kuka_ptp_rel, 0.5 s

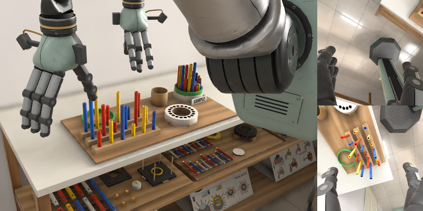R joints 130 19 -121 108 -63 31 37, 492 -83 296, 0 0 -100, -75 66 0, 126, tips 0 -76 145, 23 103 129, 0 74 147, -23 103 129. L joints -15 136 27 134 -59 33 -110, 389 291 323, 0 0 -100, 0 -100 0, 126, tips 0 76 145, 23 -74 147, 0 -74 147, -23 -74 147. Torso joints 769. Base. Camera -40 701 633, 43 -78 -46, -86 -51 5

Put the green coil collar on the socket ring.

R: PTP_REL {A1 -10.82, A2 -5.56, A3 -9.58, A4 -18.63, A5 6.24, A6 -1.41, A7 -63.08}
L: PTP_REL {A1 0.34, A2 0.01, A3 0.06, A4 -0.03, A5 -0.17, A6 0.36, A7 -0.07}
SET_torso({t1 -2.1})
